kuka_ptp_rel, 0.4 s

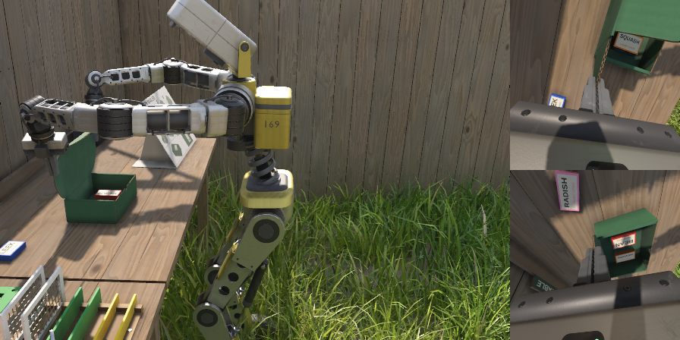R joints 96 28 -99 60 -67 78 -58, 576 -147 973, -1 30 -96, -100 4 2, 2. L joints 95 35 -97 65 111 -79 -56, 568 194 974, 2 -29 -96, -99 -11 2, 2. Torso joints 408. Base. Camera -94 1491 1483, 5 -94 -35, -100 -6 2

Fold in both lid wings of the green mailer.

R: PTP_REL {A1 4.60, A2 6.75, A3 -5.00, A4 20.20, A5 -7.61, A6 -10.59, A7 40.43}
R: GRIP(0.0)
L: PTP_REL {A1 3.33, A2 6.72, A3 -3.49, A4 19.10, A5 -8.29, A6 8.78, A7 39.33}
L: GRIP(0.0)
SET_torso({t1 1.5})
